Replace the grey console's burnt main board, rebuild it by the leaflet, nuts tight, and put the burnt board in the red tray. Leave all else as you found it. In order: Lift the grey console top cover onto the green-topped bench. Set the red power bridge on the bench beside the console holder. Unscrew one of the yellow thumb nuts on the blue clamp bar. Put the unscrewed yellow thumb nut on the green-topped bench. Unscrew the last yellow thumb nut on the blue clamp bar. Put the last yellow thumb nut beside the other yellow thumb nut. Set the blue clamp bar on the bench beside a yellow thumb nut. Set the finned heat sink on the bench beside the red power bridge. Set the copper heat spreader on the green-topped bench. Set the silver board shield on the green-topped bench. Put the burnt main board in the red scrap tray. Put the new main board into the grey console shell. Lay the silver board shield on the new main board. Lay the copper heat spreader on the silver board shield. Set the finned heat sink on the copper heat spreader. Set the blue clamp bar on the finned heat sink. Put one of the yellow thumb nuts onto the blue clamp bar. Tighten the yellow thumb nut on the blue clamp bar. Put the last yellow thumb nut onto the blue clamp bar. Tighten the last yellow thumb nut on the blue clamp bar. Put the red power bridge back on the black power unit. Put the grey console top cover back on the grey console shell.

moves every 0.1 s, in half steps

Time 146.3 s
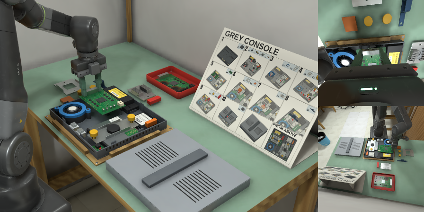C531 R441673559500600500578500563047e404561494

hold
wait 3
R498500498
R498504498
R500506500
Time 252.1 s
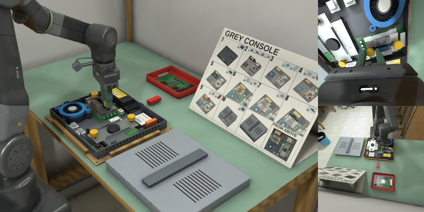C531 R457673540500600500448500585028e407559485

R500500500500440500500
R500500500500468500500
hold
hold
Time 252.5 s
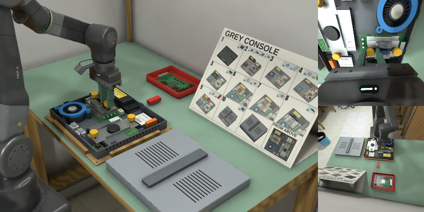C531 R457673540500600500431500573028e407559486

R500498498500502500472
hold
hold
hold
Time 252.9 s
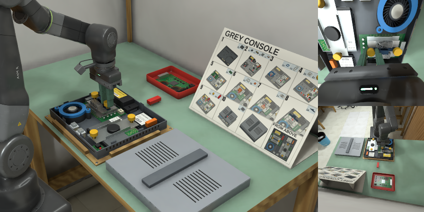C531 R457673540500600500432500573023e407559485

hold
hold
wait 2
R498500500502522500500
R498500500502548500500
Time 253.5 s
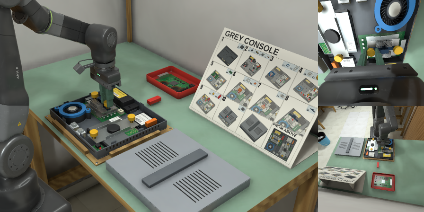C531 R457673540500600500441500581023e406559485

R498500500500576500500
R498500500500596500500
R498500500500604500500
R498500500500606502500
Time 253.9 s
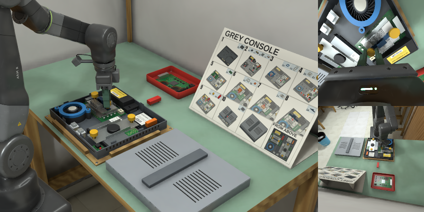C531 R457673540500600500509500600023e406559485

R498500500500608500500
R498500500500608500500
R498500500500606500500
R498500500500606500500
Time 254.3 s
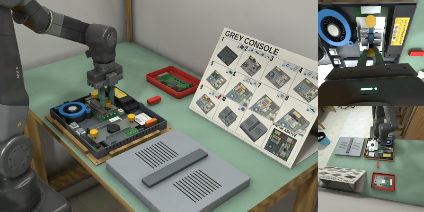C531 R457673540500600500579500561023e406559485

R498500500500606500500
R498500500502606500500
R498500500502606500500
R498500500500606500500
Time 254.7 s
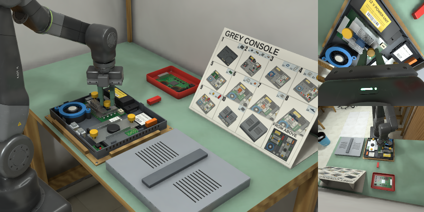C531 R457673540500600500599500484023e407559485

R498500500500606500500
R498500500500606500500
R498500500500606500500
R498500500500606500500
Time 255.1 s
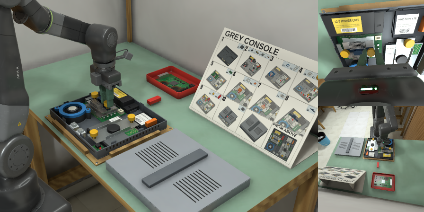C531 R457673540500600500556500417023e407559486

R498500500500606500500
R498500500500604500500
R498500500500604500500
R498500500500606500500
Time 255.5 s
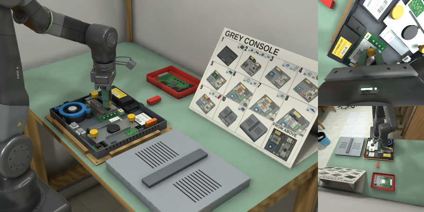C531 R457673540500600500479500402023e407559486

R498500500500606500500
R498500500500606500500
R498500500500606500500
R498500500500606500500
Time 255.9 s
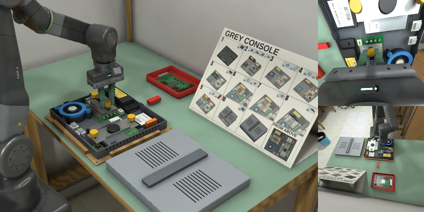C531 R457673540500600500414500448023e407559486

R498500500500606500500
R498500500500602500500
R498500500500584500500
R498500500500560500510
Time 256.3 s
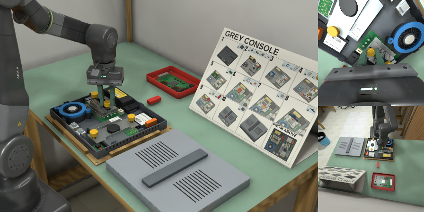C531 R457673540500600500401500515023e407559486

R498500500500532500505
hold
hold
hold
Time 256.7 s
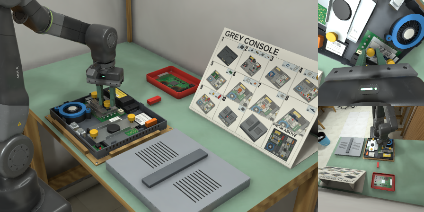C531 R457673540500600500403500524028e407559486

hold
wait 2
R500498500500478500500
R500498500500452500500
R500500500500424500500
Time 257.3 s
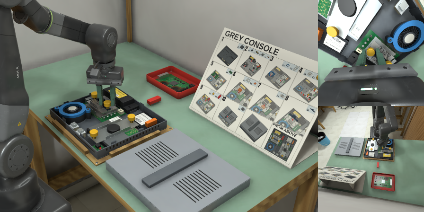C531 R457673540500600500400500506028e407559486

R500500498500404500500
R500500498500396500500
R500500498502394500500
R500500500502394500500
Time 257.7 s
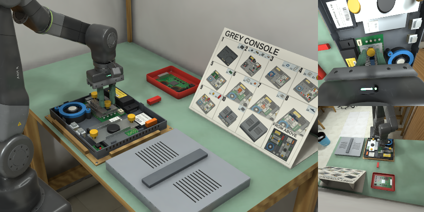C531 R457673540500600500425500434028e407559486

R500498500500394500500
R500498500500394500500
R500500498500394500500
R500500498500394500500
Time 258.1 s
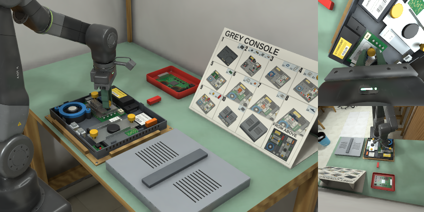C531 R457673540500600500496500400028e407559486

R498498500500394500500
R498498500500394500500
R498500498500394500500
R500500498500394500500
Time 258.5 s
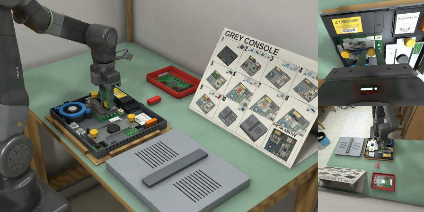C531 R457673540500600500570500429028e407559486

R500500498500396500500
R500500500500396500500
R500498500500394500500
R500498498500394500500
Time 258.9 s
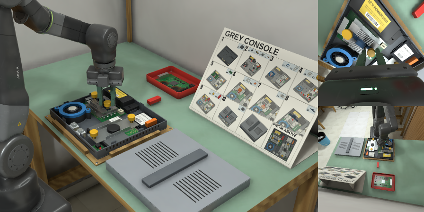C531 R457673540499600500600501502028e407560486

R500500498502394500500
R500500500502394500500
R500498500500394498500
R498498498500394498500
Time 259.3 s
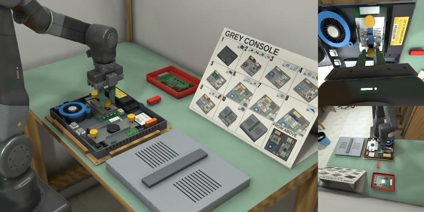C531 R457673540500600500567500574028e407559486

R498500498500394500500
R500500500500394500500
R500500500500394500500
R500498498500394500500
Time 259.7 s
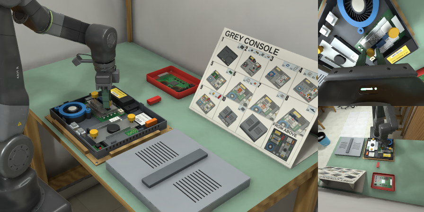C531 R457673540500600500491500600028e407559486

R500498498500398500500
R500500500500416500500
R500500500500440500500
R500500498502470500500
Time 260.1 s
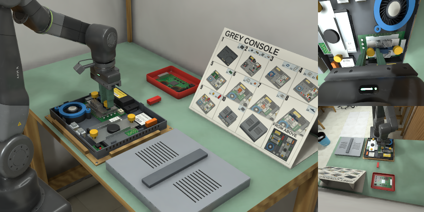C531 R457673540500600500433500575028e407559486

R500498498502492500500
R500498500500498500500
R500500500500500500472
hold
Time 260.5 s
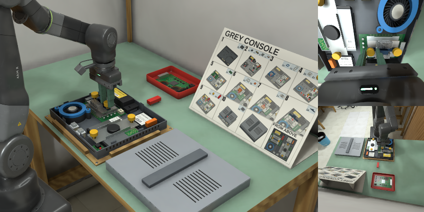C531 R457673540500600500430500572028e407559486

hold
hold
hold
hold
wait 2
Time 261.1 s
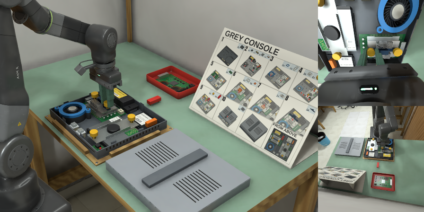C531 R457673540500600500431500572023e407559485

R498498500500522500500
R498498500500550500500
R498498500500576500500
R498498500500596500500
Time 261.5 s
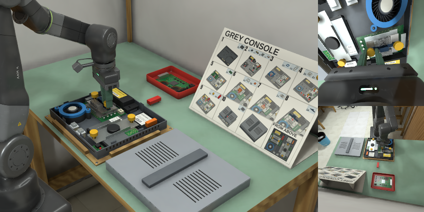C531 R457673540500600500459500591023e407559485

R498498500500604500500
R498498500500606500500
R498498500500608500500
R498498500500608500500
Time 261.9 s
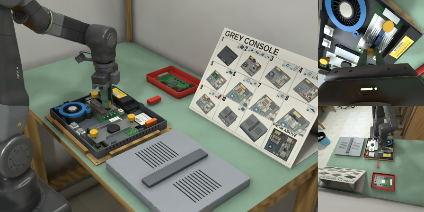C531 R457673540500600500538500593023e407559486

R498498500500608500500
R498498500500608500500
R498498500500606500500
R498498500500606500500
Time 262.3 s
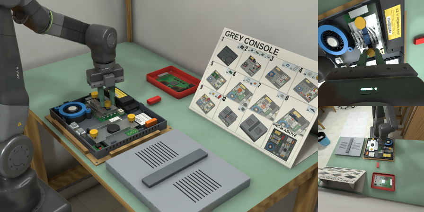C531 R457673540500600500593500536023e407559486

R498498500500608500500
R498498500500608500500
R498498500502606500500
R498498500502606500500
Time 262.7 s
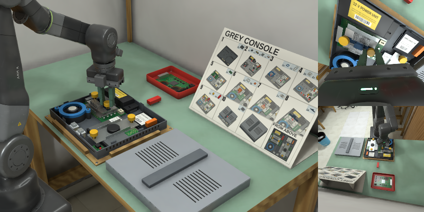C531 R457673540500600500590500457023e407559486

R498498500500608500500
R498498500500608500500
R498498500500608500500
R498498500500608500500
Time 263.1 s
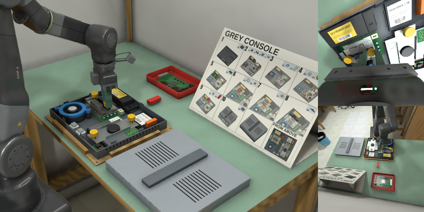C531 R457673540500600500529500404023e407559486

R498498500500606500500
R498498500500606500500
R498498500500608500500
R498498500500608500500
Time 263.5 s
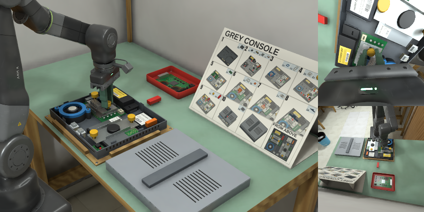C531 R457673540500600500451500413023e407559486

R498498500500608500500
R498498500500608500500
R498498500500606500500
R498498500500602500500
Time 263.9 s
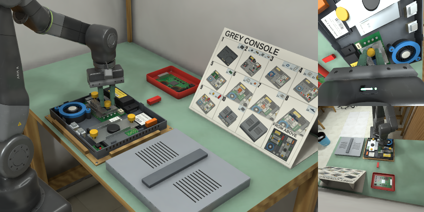C531 R457673540500600500403500477023e407559486

R498498500500586500500
R498498500500562500510
R498498500500532500505
R498498500500510500500
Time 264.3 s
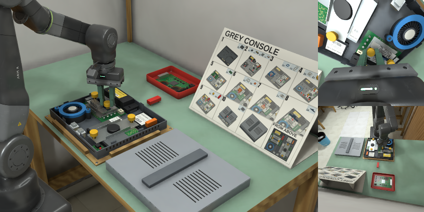C531 R457673540500600500403500523023e407559486

hold
hold
hold
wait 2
R500500498500478500500
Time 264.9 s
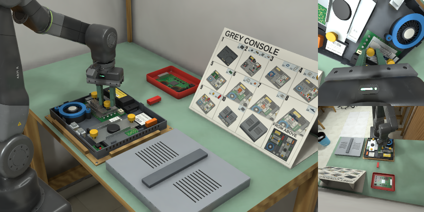C531 R457673540500600500403500524028e407559486

R500500498500452500500
R500500500500426500500
R500500500500406500500
R500498498500396500500
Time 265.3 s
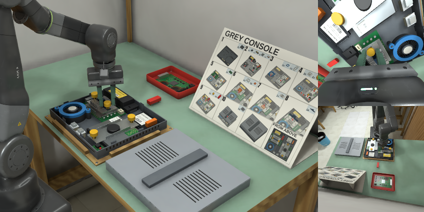C531 R457673540500600500404500471028e407560486

R500498498500394500500
R500500500500394500500
R500500500500394500500
R500500498500396500500
